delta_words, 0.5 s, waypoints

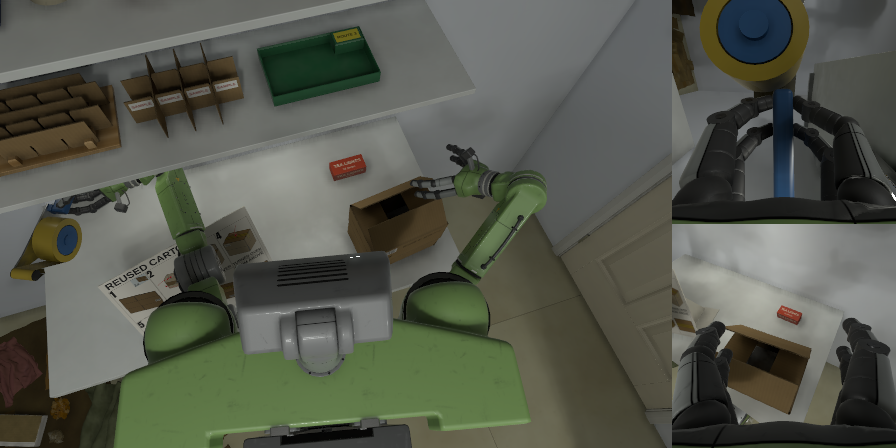R 267 954 591, -60 57 56, 69 0 73, 126, tips 18 -74 146, 18 74 147, -18 74 147, -18 -74 146. L -657 954 498, -91 4 -42, -3 -100 -2, 15, tips 19 14 146, 18 -17 146, -18 -16 146, -18 15 146. Base. Camera 1335, 1 91 42, 100 -1 0

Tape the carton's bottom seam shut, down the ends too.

R right 1 down 1 away 1 tipaway 0t500499500i500500500m500500500r500500500 L right 1 up 1 away 1 tipaway 0 close 14t500476487i500537478m500535480r500466480 B455367543
